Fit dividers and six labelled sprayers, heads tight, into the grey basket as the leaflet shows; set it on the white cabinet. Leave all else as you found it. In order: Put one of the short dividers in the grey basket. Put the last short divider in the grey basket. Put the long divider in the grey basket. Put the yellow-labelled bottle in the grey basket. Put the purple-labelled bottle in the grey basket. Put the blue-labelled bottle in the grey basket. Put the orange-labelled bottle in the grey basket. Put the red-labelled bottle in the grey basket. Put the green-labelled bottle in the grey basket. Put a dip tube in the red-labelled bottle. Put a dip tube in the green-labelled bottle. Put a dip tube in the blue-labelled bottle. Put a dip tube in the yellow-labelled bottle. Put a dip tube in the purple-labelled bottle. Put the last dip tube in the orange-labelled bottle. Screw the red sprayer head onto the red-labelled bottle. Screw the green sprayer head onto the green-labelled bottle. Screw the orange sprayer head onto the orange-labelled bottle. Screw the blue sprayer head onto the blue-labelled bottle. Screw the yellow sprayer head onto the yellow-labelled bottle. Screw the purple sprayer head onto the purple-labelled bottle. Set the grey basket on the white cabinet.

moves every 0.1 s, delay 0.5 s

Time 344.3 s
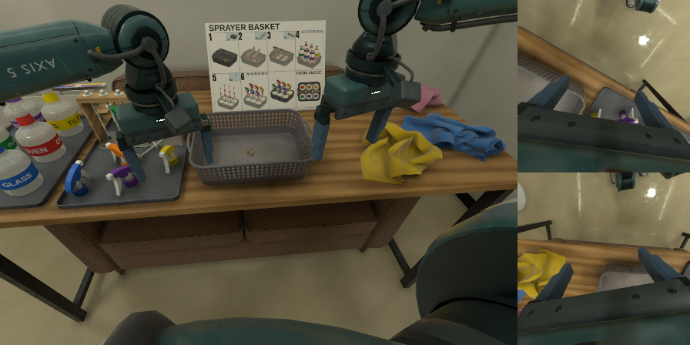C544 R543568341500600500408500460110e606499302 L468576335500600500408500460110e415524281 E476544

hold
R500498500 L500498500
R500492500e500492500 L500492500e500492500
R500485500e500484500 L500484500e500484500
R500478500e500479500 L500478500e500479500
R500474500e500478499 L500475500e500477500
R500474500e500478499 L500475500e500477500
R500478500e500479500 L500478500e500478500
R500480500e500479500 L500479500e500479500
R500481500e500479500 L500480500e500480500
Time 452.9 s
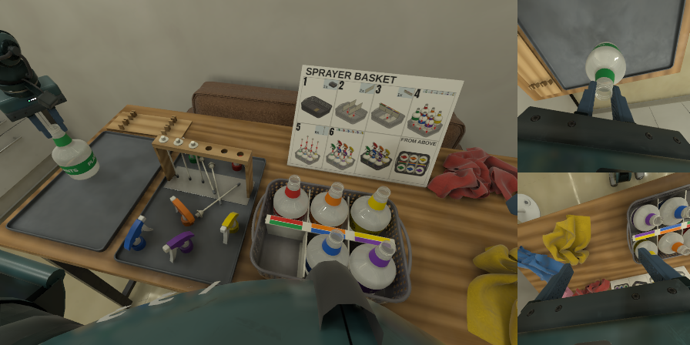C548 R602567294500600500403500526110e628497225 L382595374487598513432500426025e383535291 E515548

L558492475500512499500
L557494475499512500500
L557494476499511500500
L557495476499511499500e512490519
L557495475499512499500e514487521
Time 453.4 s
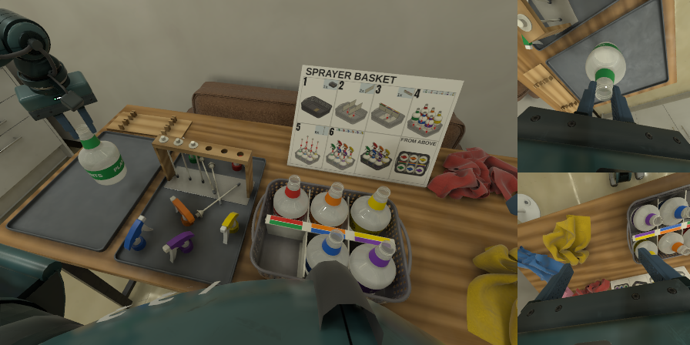C548 R602567294500600500403500526110e628497225 L412588361490598514418500442025e381534287 E515548

L557495475500512499500e518485524
L557495475500512499500
L557495476499512500500
L557496476499511500500
L557496476500509499500e539482531
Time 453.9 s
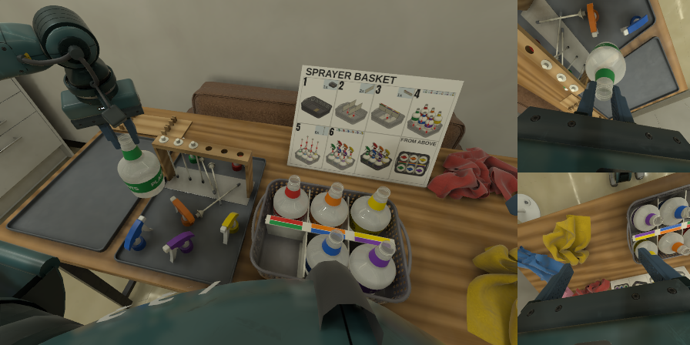C548 R602568294500600500403500526110e628497225 L442584348493598516408500461025e386530295 E515548

L556496476500506499500e546481530
L555496476500503500500e550482528
L556496476
L557497476500501499500
L556498476
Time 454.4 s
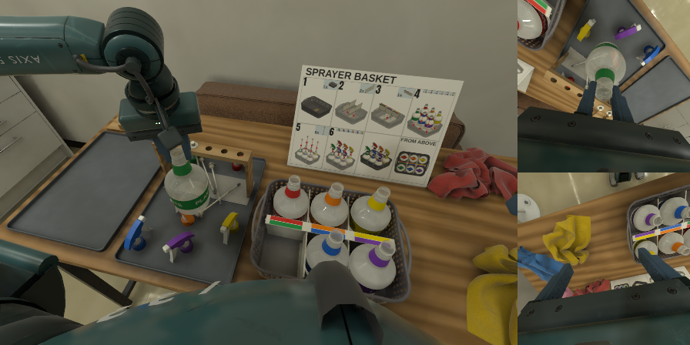C548 R602567294500600500403500526110e628497225 L470582336496598517402499480025e399523308 E515548

L552501477
L541504482e547496505
L527507489e532498502
L513505495
hold
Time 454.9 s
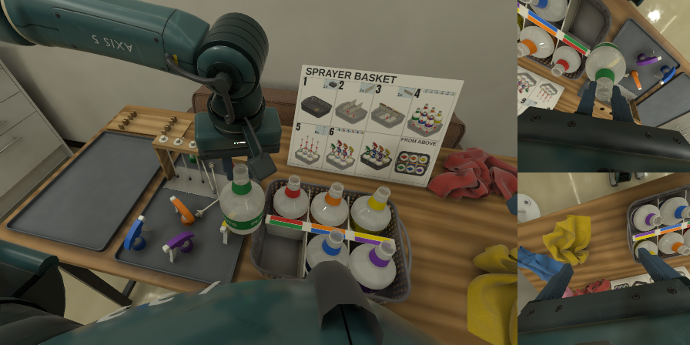C548 R602567294500600500403500526110e628497225 L504580321497598517401500486025e435514325 E515548

hold
L500500500
L500501500
L499508498
L497515497
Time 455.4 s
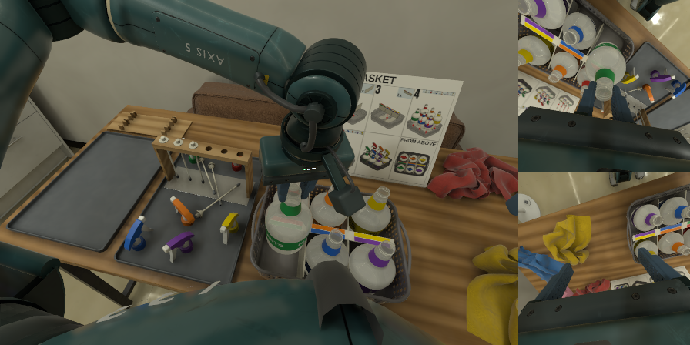C548 R602568294500600500403500526110e628497225 L520582314498598517401500486025e450513326 E515548

L497518497
L499518499
L500519499
L500521499
L499526500
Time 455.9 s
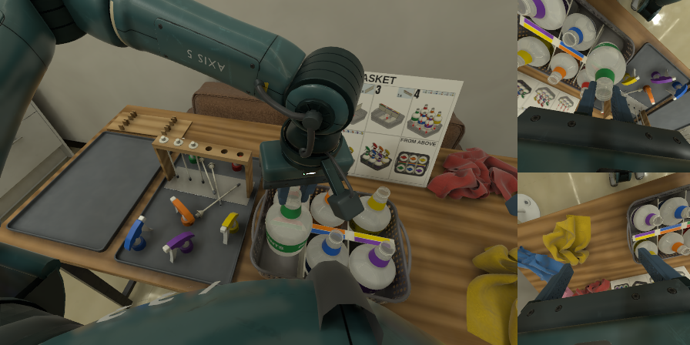C548 R602568294500600500403500526110e628497225 L519586313498599517401500486025e450515327 E515548

L500528500
L500525500
L500520500
L500515500
L499511499
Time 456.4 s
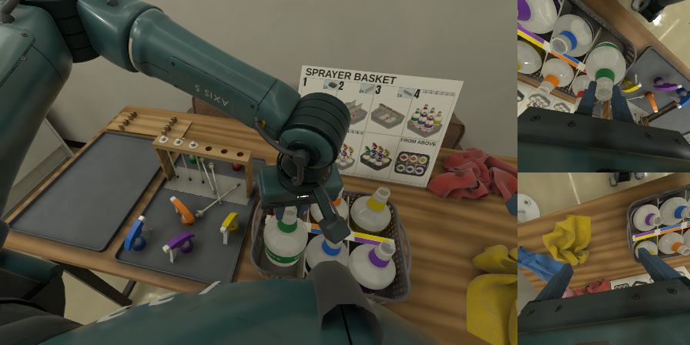C548 R602568294500600500403500526110e628498225 L519597313498599517401500486025e452521329 E515548

L500505500
hold
L500500500
hold
L500500500500500500521
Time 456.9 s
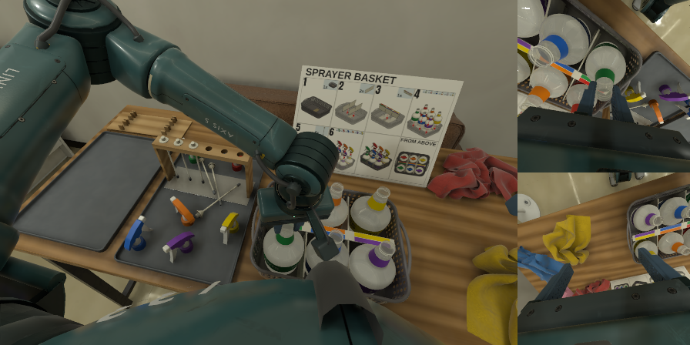C548 R602568294500600500403500526110e628497225 L519607313498598517401500486025e454527330 E515548

hold
hold
hold
L500498500
L500489500
L500479500e498485497
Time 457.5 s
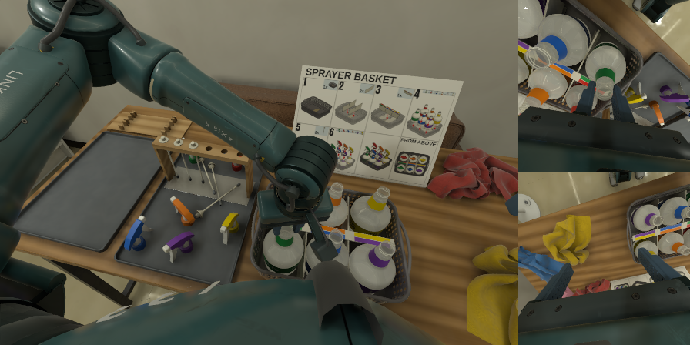C548 R602568294500600500403500526110e628498225 L519608313498599517401501486037e454528330 E515548

L500474500
L500474500
L500484500
L500495500
hold
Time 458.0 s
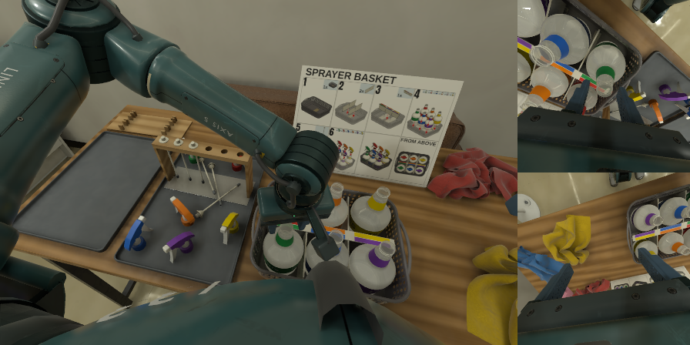C548 R602568294500600500403500526110e628497225 L519603313498598517401501486046e453524329 E515548

hold
L500500500
B500500499
B501503490
B502508473
B504513455
B505516444
B505517440
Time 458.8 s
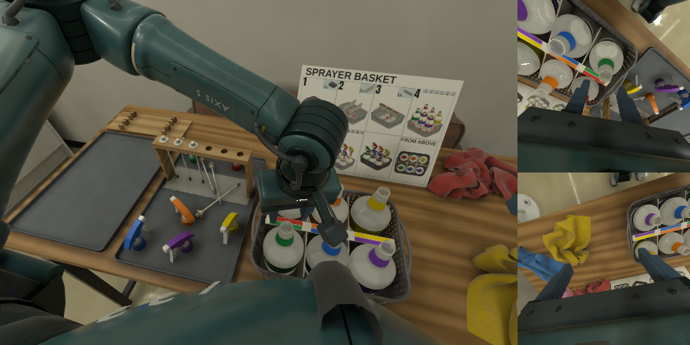C548 R602567294500600500403500526110e628497225 L519596313498599517401500486046e452520328 E515548

B505515445
B504511458
B502507475
hold
hold
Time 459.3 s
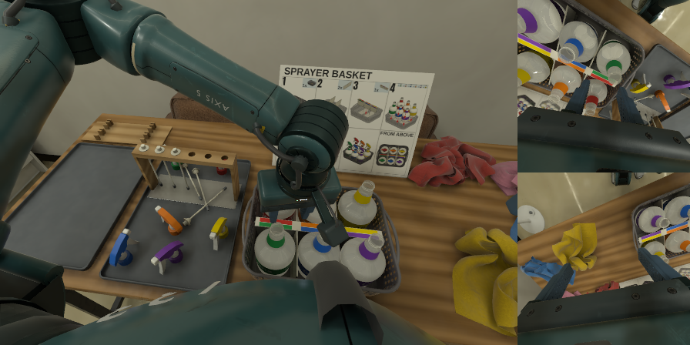C548 R602567294500600500403500526110e627497223 L519596313498599517401500486046e454520330 E515548

hold
hold
hold
hold
L491498505500500500478
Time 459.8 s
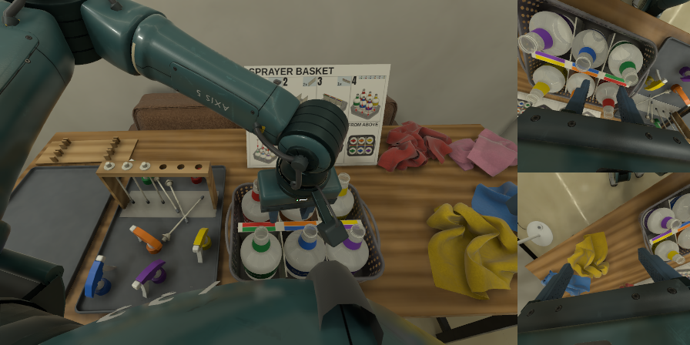C548 R602567294500600500403500526110e628498225 L519596313498599517401500486046e452520328 E515548

L480497510499499500500
L466497517498497500500
L455498523497495500500
L448499526496493499500
L446499527495492499500
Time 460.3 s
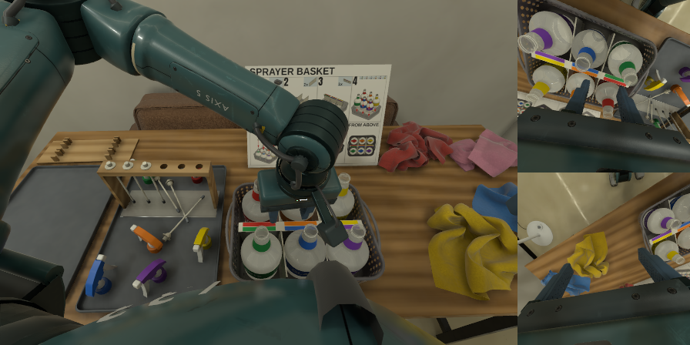C548 R602567294500600500403500526110e628497225 L517596313498599517401500487042e450520328 E515548

L447498527495493499500e445506477
L447499527496493500500e449505474
L447499527496492499500e455507472
L448499527496492499500
L448498527496493499500
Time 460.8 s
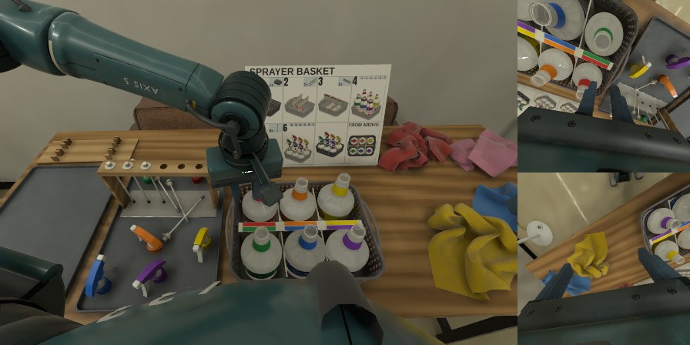C548 R603567294500600500403500526110e628498225 L494595326498599511403501476024e421522323 E515548

L448499527496494499500
L448499527498496500500
L451499525
L462500520
L475502514
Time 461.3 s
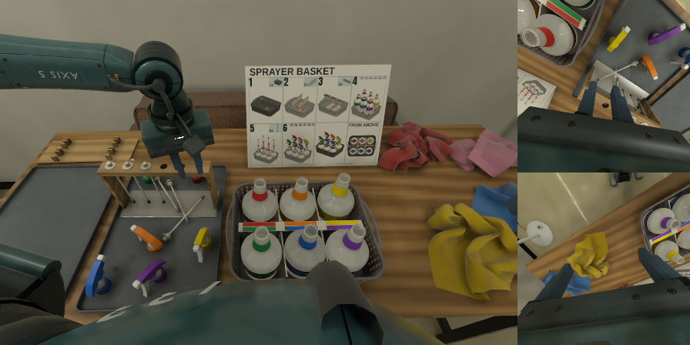C548 R602567294500600500403500526110e628497225 L465594340500600502407501463024e397527308 E515548

L488502507
hold
L500499500500499500500
hold
L500502501
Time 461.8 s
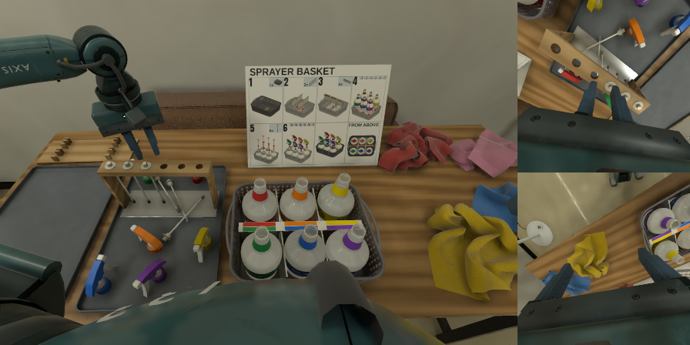C548 R602567294500600500403500526110e628497225 L442594352500600500408500460024e389531299 E515548

L496511500e500500500
L493520498e498502497
L495522498
L498518500500501500482
L499510500
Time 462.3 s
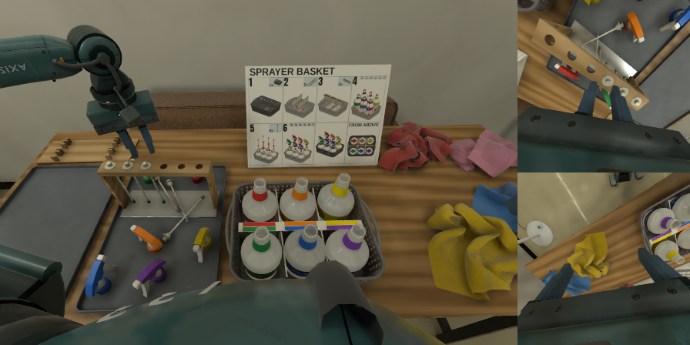C548 R602567294500600500403500526110e628497225 L441594353500600500409500460024e389531298 E515548

L500503500500500500500
hold
hold
hold
L501498500
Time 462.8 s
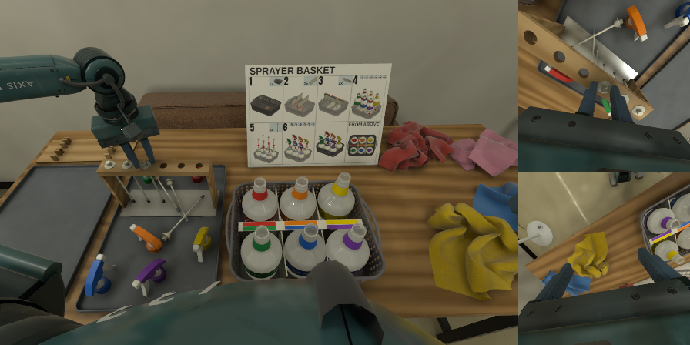C548 R602567294500600500403500526110e628497225 L439603352500600500408500460014e388532298 E515548

L501487500500500500504
L501473500
L500458501
L500447501
L500441501
L500439500e503481500
L501440500
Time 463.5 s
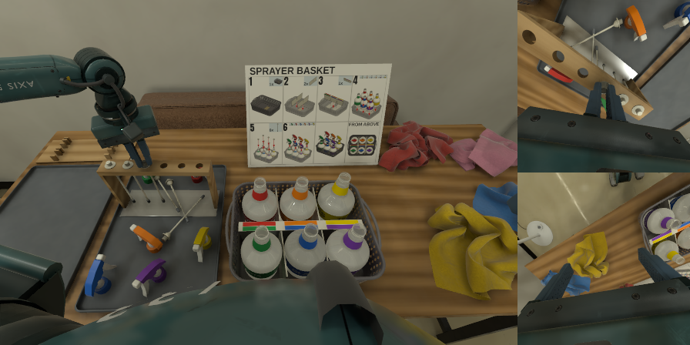C548 R602567294500600500403500526110e628497225 L439599352500600500408500460010e388531298 E515548

L504448500
L516467498500504500500
L530483495500510500500
L546495491500520500500
L558502489500528500500e525486522
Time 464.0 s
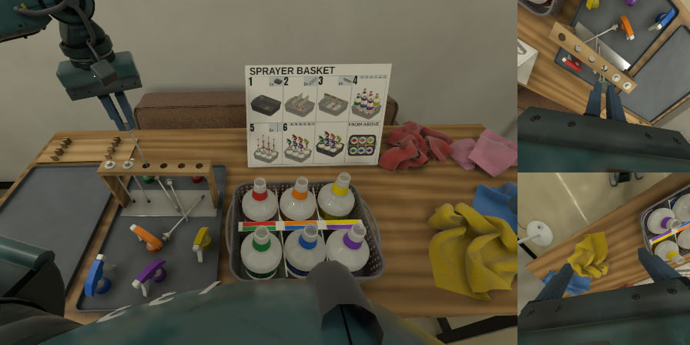C548 R602567294500600500403500526110e628497225 L439572352500600500408500460010e388526297 E515548

L562505488500528500500e532485525
L563504487500522499500e536486525
L563504487500512499500e541487525
L563503488500504499500e544488523
L562503488e547489521
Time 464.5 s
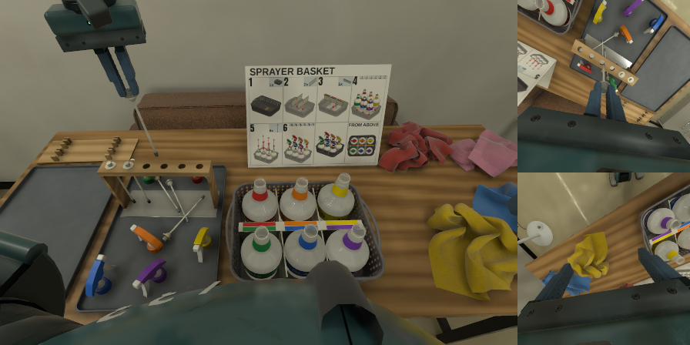C548 R602567294500600500403500526110e628497225 L452556350500600500403500475010e395518303 E515548

L559504488e547491517
L546504491e539494512
L531504494
L515502497
L504501500
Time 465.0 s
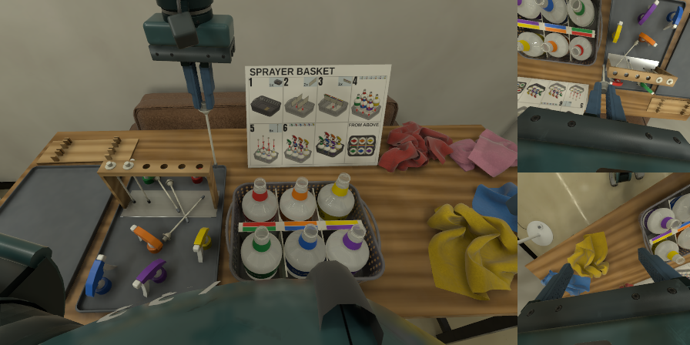C548 R602567294500600500403500526110e628497225 L489559343500600500400500508010e421509318 E515548

hold
hold
L497509500
L495518500
L496523500
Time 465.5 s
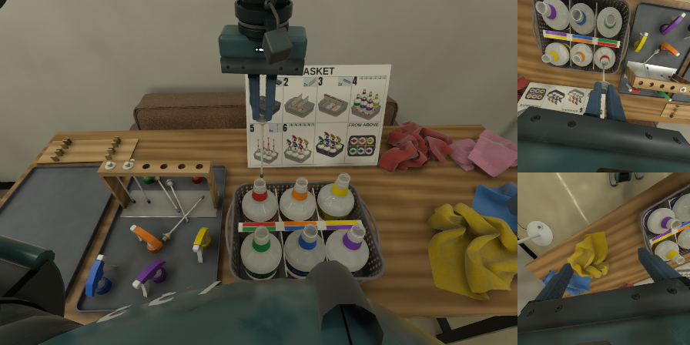C548 R602567294500600500403500526110e628497225 L507561339500600500400500508010e433508322 E515548

L498526500
L500534500
L500543500e502516506
L500547500e504517506
L500547499e504519506
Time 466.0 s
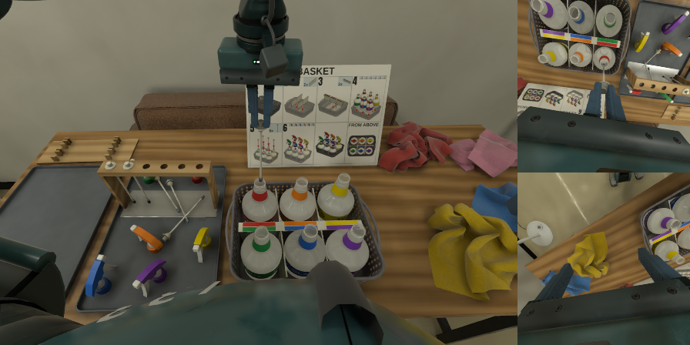C548 R602567294500600500403500526110e628497225 L506567339500600500400500508010e432511323 E515548

L501543499
L501536500
L500525500
L500516500
L500507500
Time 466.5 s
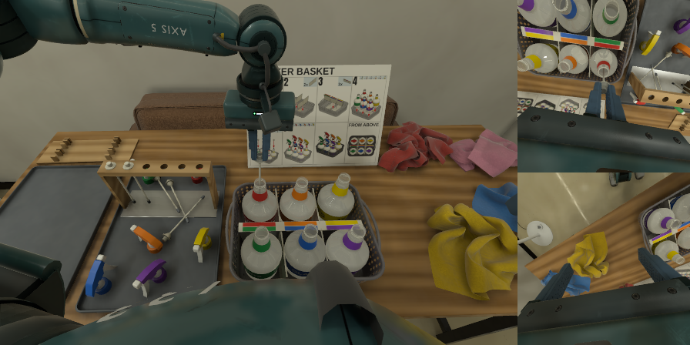C548 R602567294500600500403500526110e628497225 L506589339500600500400500507010e433520326 E515548

hold
hold
L500500500500500500514
hold
hold
